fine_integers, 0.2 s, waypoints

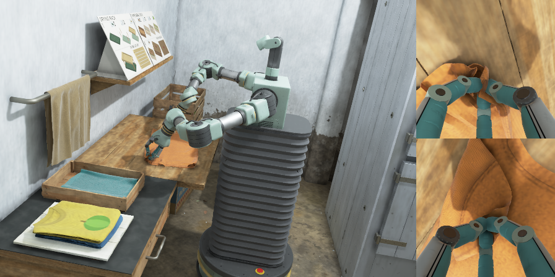R 545 -88 838, 44 4 -90, -89 -16 -44, 0, tips 0 -5 147, 5 4 148, -10 6 147. L 546 238 829, 48 0 -88, 87 16 47, 3, tips 0 5 147, 10 -7 146, -8 -7 147. Base. Camera 106 1920 1593, 9 -93 -35, -98 -14 11
54489,-8774,83789,-21291,17984,-4557,0,0,-456,14741,532,382,14767,-997,632,14701,54587,23800,82891,17738,20739,4503,261,0,487,14670,978,-737,14617,-794,-732,14741,0,0,0

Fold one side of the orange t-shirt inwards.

54350,-8818,83692,-21332,17987,-4555,3644,0,2223,12819,-2510,-1475,11874,2145,-1227,12061,54541,23804,82819,17737,20749,4502,3193,0,-2059,12851,-1949,1132,12176,2264,1347,11995,-2,16,0
